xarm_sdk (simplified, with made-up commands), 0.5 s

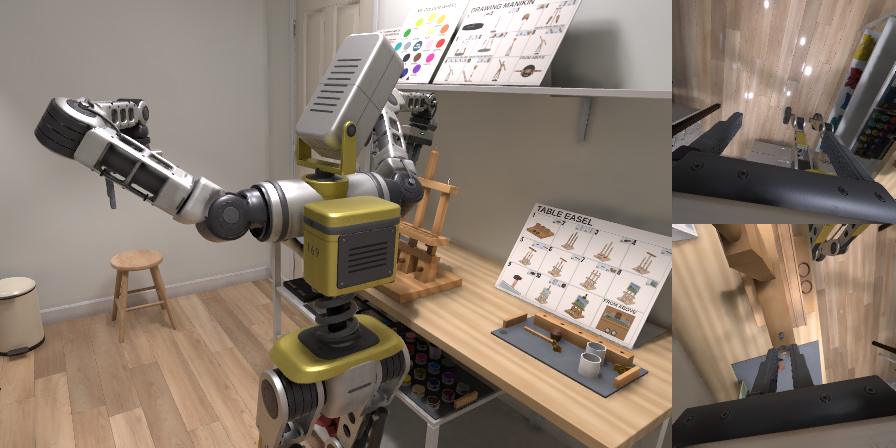R 369 -533 363, 0 21 -98, 0 98 21, 18. L 382 315 329, 0 0 -100, 0 -100 0, 110. Base. Camera -783 502 612, 80 -52 -29, -54 -84 3
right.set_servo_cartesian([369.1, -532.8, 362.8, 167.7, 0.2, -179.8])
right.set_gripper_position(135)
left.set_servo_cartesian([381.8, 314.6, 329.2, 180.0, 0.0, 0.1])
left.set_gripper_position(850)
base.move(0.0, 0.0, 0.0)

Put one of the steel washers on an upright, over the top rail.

right.set_servo_cartesian([356.7, -532.8, 365.7, 167.6, -0.4, -180.3])
right.set_gripper_position(0)
left.set_servo_cartesian([381.8, 314.6, 329.3, 180.0, -0.1, 0.1])
base.move(0.1, 0.0, 0.0)
